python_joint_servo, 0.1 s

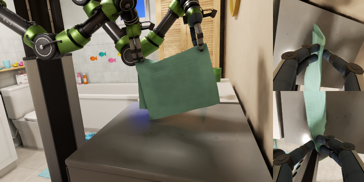R joints -53 46 74 49 -109 106, 390 336 1123, -2 13 -99, 83 -55 -9, 4, tips 0 -15 145, 12 4 146, -12 9 145. L joints 45 30 108 48 -108 125, 523 536 1147, 20 6 -98, 82 -56 13, 4, tips 0 15 145, 12 -5 146, -12 -7 146. Torso joints 695. Camera 1120 -10 1191, -89 39 -25, 42 90 -9
right.servo_j([-0.922, 0.799, 1.291, 0.850, -1.898, 1.844])
right.gripper.move(0.004)
right.move_thumb(0.000, -0.015, 0.145)
right.move_index(0.012, 0.004, 0.146)
right.move_middle(-0.012, 0.009, 0.145)
left.servo_j([0.789, 0.522, 1.878, 0.834, -1.893, 2.190])
left.gripper.move(0.004)
left.move_thumb(0.000, 0.015, 0.145)
left.move_index(0.012, -0.005, 0.146)
left.move_middle(-0.012, -0.007, 0.146)
torso.move(0.695)

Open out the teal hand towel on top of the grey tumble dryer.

right.servo_j([-0.873, 0.775, 1.325, 0.867, -1.899, 1.786])
right.gripper.move(0.000)
right.move_thumb(0.000, -0.009, 0.143)
right.move_index(0.012, -0.001, 0.144)
right.move_middle(-0.012, 0.006, 0.144)
left.servo_j([0.736, 0.574, 1.830, 0.820, -1.896, 2.256])
left.gripper.move(0.000)
left.move_thumb(0.000, 0.008, 0.143)
left.move_index(0.012, 0.000, 0.144)
left.move_middle(-0.012, -0.004, 0.145)
